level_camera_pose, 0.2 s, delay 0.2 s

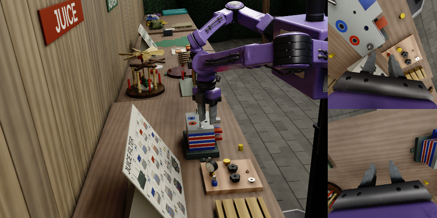R 121 516 1459, -1 100 -1, 1 -1 -100, 38. L 117 524 1081, 0 100 -1, 72 -1 -70, 37. Base. Camera 1548, -3 40 92, 100 8 0
R530629615499600499501499400038 L529631520500600499572499430037 B500500500

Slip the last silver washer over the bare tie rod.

R530629614499600500501500400038 L542644501501600499572499430037
